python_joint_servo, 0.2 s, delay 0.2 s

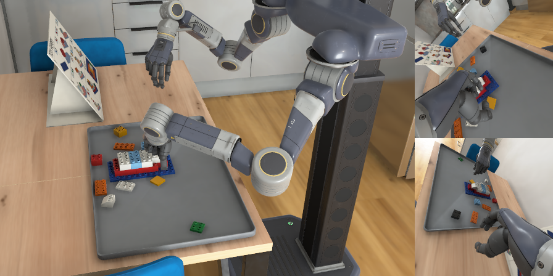R joints 70 49 -51 104 77 -101 -39, 420 -289 142, 0 0 -100, 57 82 0, 36, tips 15 21 124, 23 73 126, 6 72 126, -10 40 66, -21 39 60. L joints 37 65 -75 79 94 -81 -62, 485 89 74, 1 0 -100, 14 99 0, 17, tips 16 -25 106, 17 -69 108, 6 -44 74, -10 -40 66, -21 -39 60. Torso joints 500. Base. Camera 664 1242 907, -21 -81 -54, -97 24 2
right.servo_j([1.227, 0.860, -0.898, 1.817, 1.347, -1.766, -0.676])
right.gripper.move(0.036)
right.move_thumb(0.015, 0.021, 0.124)
right.move_index(0.023, 0.073, 0.126)
right.move_middle(0.006, 0.072, 0.126)
right.move_ring(-0.010, 0.040, 0.066)
right.move_little(-0.021, 0.039, 0.060)
left.servo_j([0.644, 1.132, -1.302, 1.372, 1.646, -1.406, -1.090])
left.gripper.move(0.017)
left.move_thumb(0.016, -0.025, 0.106)
left.move_index(0.017, -0.069, 0.108)
left.move_middle(0.006, -0.044, 0.074)
left.move_ring(-0.010, -0.040, 0.066)
left.move_little(-0.021, -0.039, 0.060)
torso.move(0.500)
base.move(0.000, 0.000, 0.000)

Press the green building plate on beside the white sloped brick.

right.servo_j([1.227, 0.861, -0.897, 1.817, 1.349, -1.767, -0.675])
right.move_ring(-0.010, 0.040, 0.065)
left.servo_j([0.811, 1.121, -1.331, 1.293, 1.717, -1.605, -1.476])
left.move_index(0.017, -0.068, 0.108)
left.move_middle(0.006, -0.044, 0.075)
left.move_ring(-0.010, -0.040, 0.067)
torso.move(0.499)
